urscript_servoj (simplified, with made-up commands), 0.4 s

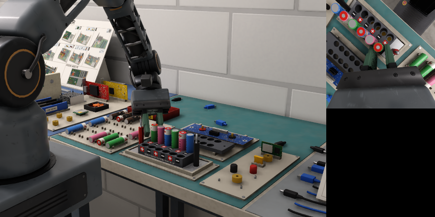R joints -9 51 91 157 -72 -23, 472 -3 856, -43 -45 -78, -72 69 0, 22. Torso joints 515. Base. Camera -319 -603 1213, 78 56 -29, 58 -81 -1
servoj([-0.1647, 0.8934, 1.5922, 2.7360, -1.2539, -0.3935])
rq_move(194)
set_torso([0.515])
set_base([0.000, 0.000, 0.0000])

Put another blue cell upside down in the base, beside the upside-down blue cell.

servoj([-0.1676, 0.8393, 1.6083, 2.7368, -1.2827, -0.3938])
set_base([0.000, 0.000, -0.0002])
